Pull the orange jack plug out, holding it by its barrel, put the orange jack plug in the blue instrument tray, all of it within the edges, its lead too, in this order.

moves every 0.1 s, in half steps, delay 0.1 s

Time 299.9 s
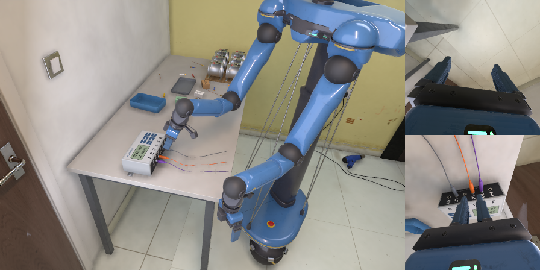C537 R466688481466594508477500403021e539656531 L531719398500600500543500410094e593667449

hold
R501502502
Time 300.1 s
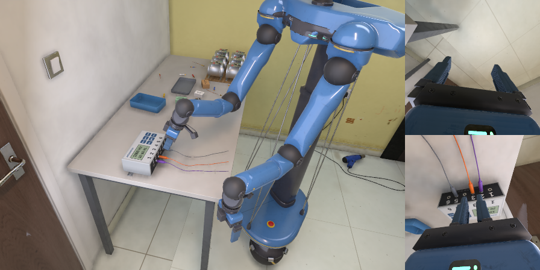C537 R466688481466594508477500403021e539656531 L531719398500600500543500410094e593667449

hold
R500502500
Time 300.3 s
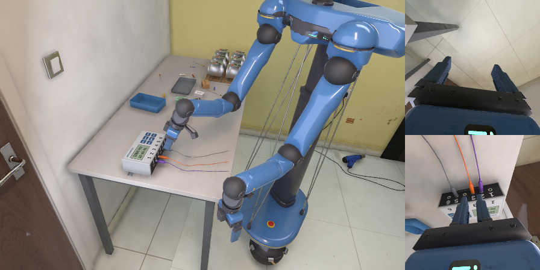C537 R466688481466594508477500403021e539656531 L531719398500600500543500410094e593667449

R496510502
R495522504
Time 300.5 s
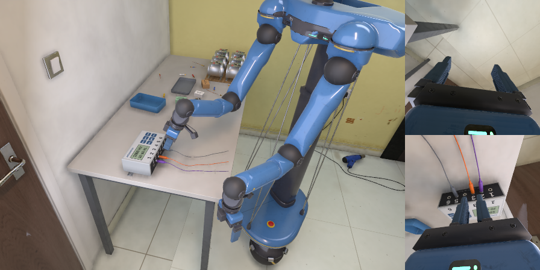C537 R466689481466594508477500403021e539656531 L531719398500600500543500410094e593667449

R492538506499498498500
R486550508499496498500
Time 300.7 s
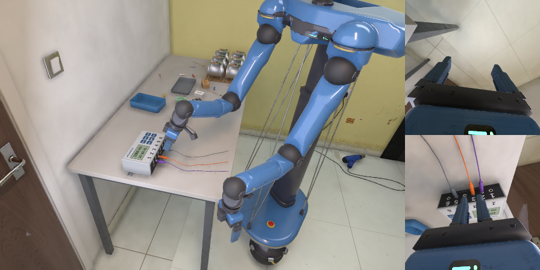C537 R465691482466594508477500403021e539657532 L531719398500600500543500410094e593667449

R484552509
R487546505
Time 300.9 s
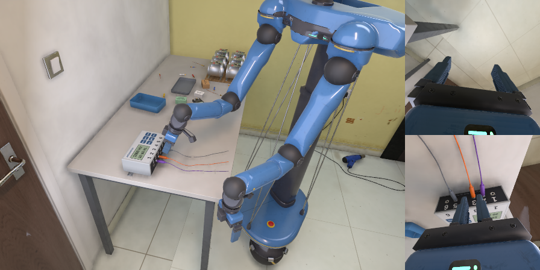C537 R464696482467594508478500402021e538657533 L531719398500600500543500410094e593667449

R488536503
R490528502
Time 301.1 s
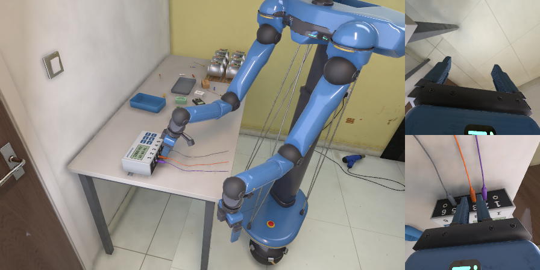C537 R462702483467594508478500402021e538657534 L531719398500600500543500410094e593667449

R492524501
R492522501
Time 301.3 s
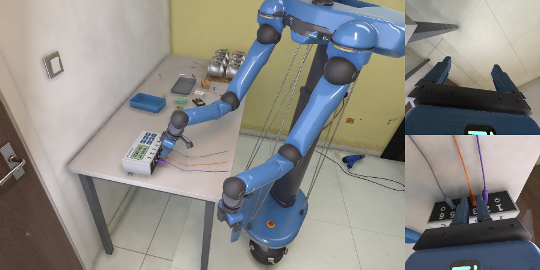C537 R461705483467594508478500402021e538657534 L531719398500600500543500410094e593667449

R494518501
R496512502
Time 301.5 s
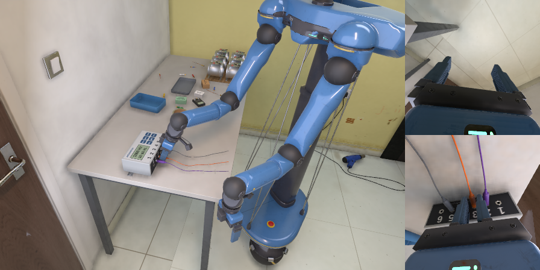C537 R460708483467594508478500402021e537657534 L531719398500600500543500410094e593667449

hold
R500500500
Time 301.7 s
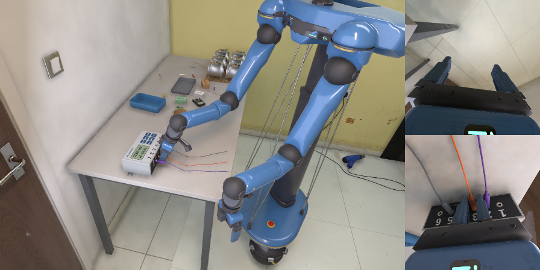C537 R459709483467594508478500402021e537657534 L531719398500600500543500410094e593667449

R500500500498500501479
hold
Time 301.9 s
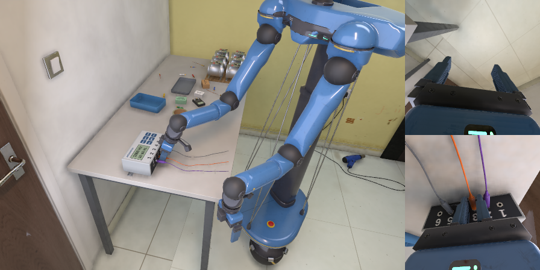C537 R459709483467594507478500402021e537657534 L531719398500600500543500410094e593667449

hold
hold
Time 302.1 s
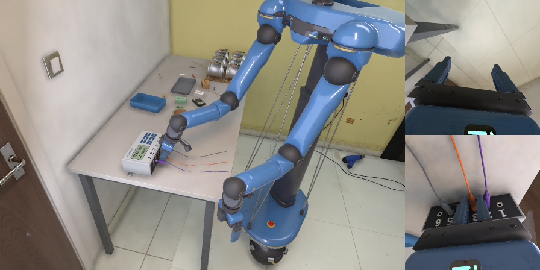C537 R459709483467594507478499402021e537657534 L531719398500600500543500410094e593667449

hold
hold
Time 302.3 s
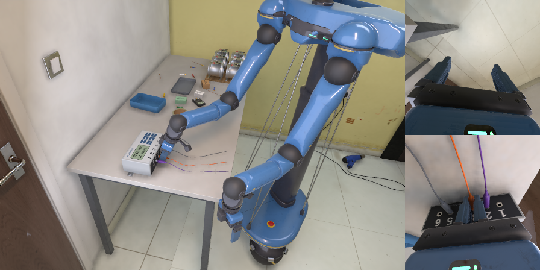C537 R459709483467594507478499402012e537657534 L531719398500600500543500410094e593667449

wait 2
R506500499
R514500498
R528500495
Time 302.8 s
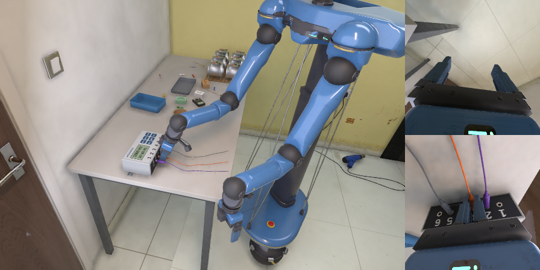C537 R459709483466594507478499402011e537657534 L531719398500600500543500410094e593667449

R541498493
R549500492
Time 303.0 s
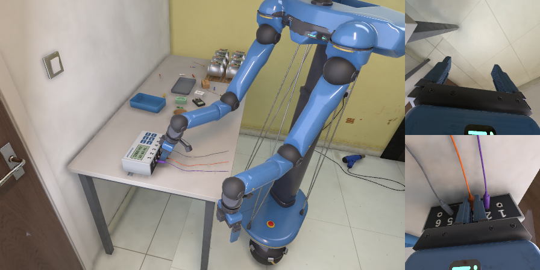C537 R460709483466594506478499402011e538658535 L531719398500600500543500410094e592667449

R547500493502500499500 L504498500
R533498495
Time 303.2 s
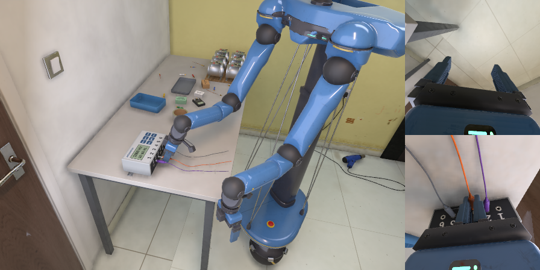C537 R465709482466594506478499402012e541660535 L531719398500600500543500410094e592667449

R514498496
R504502500
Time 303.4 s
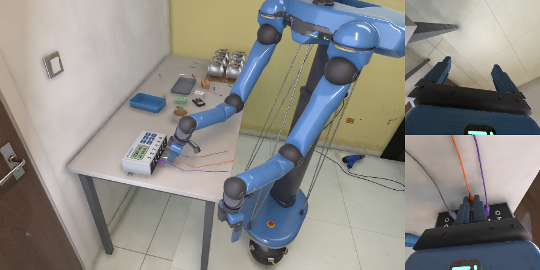C537 R469709481466594507479500402011e543661535 L532719398500600500543500410094e593667449

hold
hold
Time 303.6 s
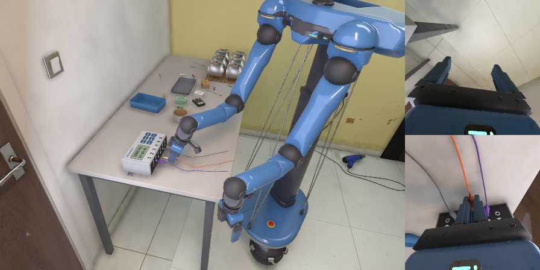C537 R470709481467594507478500402011e544661535 L531719398500600500543500410094e593667449

hold
R502498499
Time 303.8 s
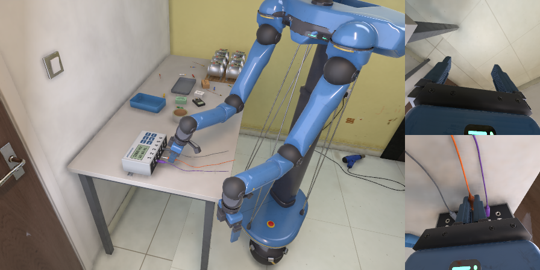C537 R470710481467594507478500402011e544661535 L531719398500600500543500410094e593667449

hold
R499500498
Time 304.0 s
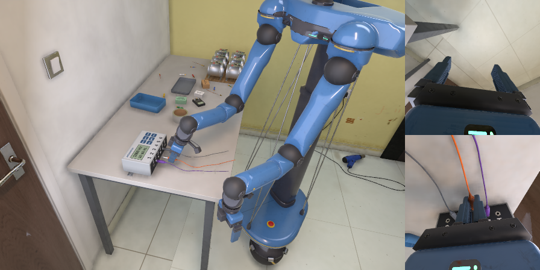C537 R470709481467594507478500402011e544661535 L531719398500600500543500410094e593667449

R501498497
R502498499
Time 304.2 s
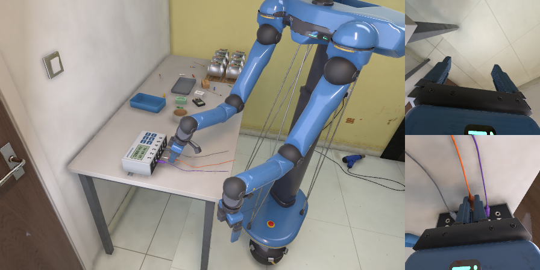C537 R470709481467594507478500402011e544661535 L531719398500600500543500410094e593667449

hold
hold
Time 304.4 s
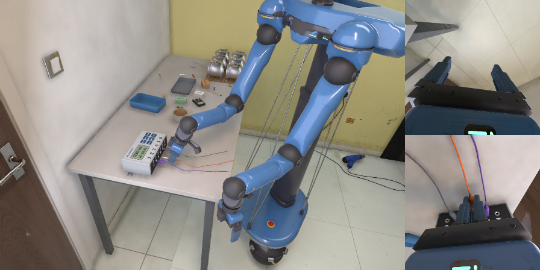C537 R470709481467594507478500402011e544661535 L531719398500600500543500410094e593667449

hold
R502490499499498503500
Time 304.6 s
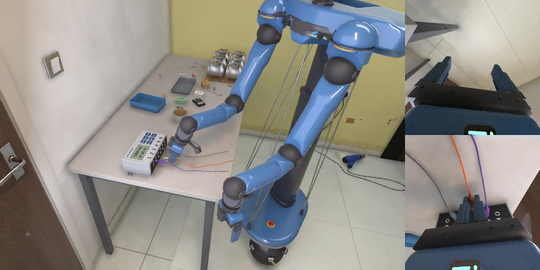C537 R470709481467594507478500402011e544661535 L531719398500600500543500410094e593667449

R504476498498496505500
R504462498497492508500
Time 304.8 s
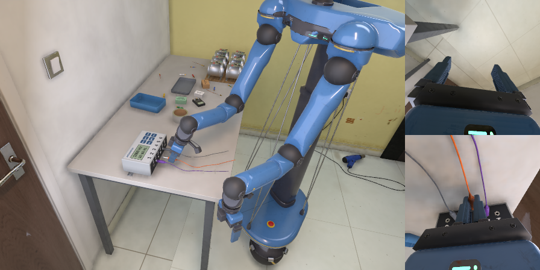C537 R470709481466594507479499402011e544662535 L531719398500600500543500410094e593667449

R506452498496490510500
R507438495495488513500
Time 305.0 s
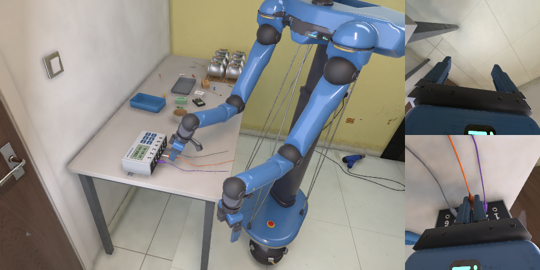C537 R470704481463593504482497402011e545663536 L531719398500600500543500410094e593667449

R508424494493486518500
R510410493492482521500
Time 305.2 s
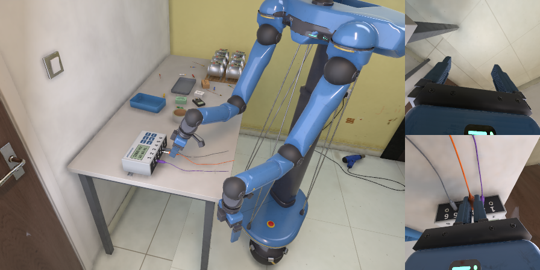C537 R471698480458591501487495401011e547664538 L531719398500600500543500410094e593667449

R512398493492480523500
R513392495492482523500
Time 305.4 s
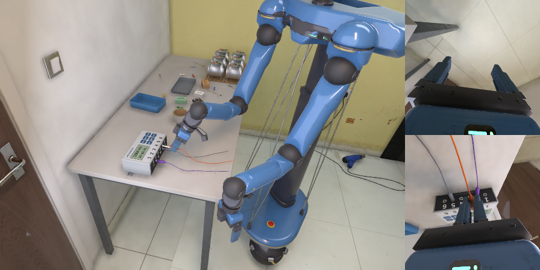C537 R472688479451587495494490401011e550666539 L531719398500600500543500410094e593667449

R510390498492482523500
R507390501492484523500
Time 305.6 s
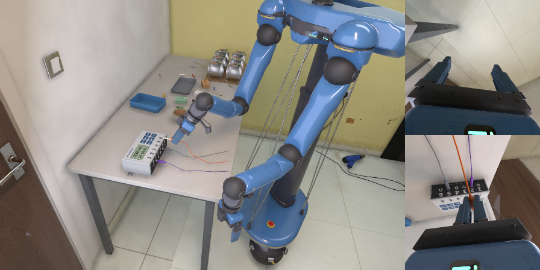C537 R474676479444582488502487401011e551667539 L531719398500600500543500410094e593667449

R506390504492486523500
R504392509492486523500
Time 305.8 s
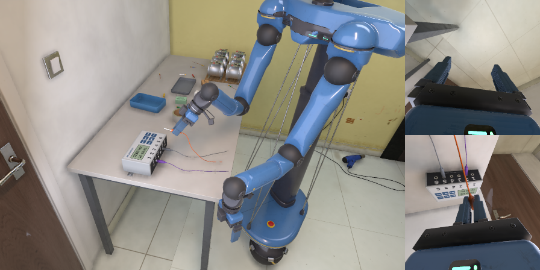C537 R475664479438577482510485402011e551667539 L531719398500600500543500410094e593667449

R499392518494488522500
R492396527496492521500
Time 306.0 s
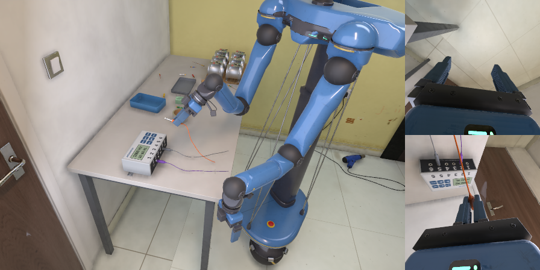C537 R475652480433570476517483403011e551666538 L531719398500600500543500410094e593667449

R487402536495496519500
R481408547495498519500
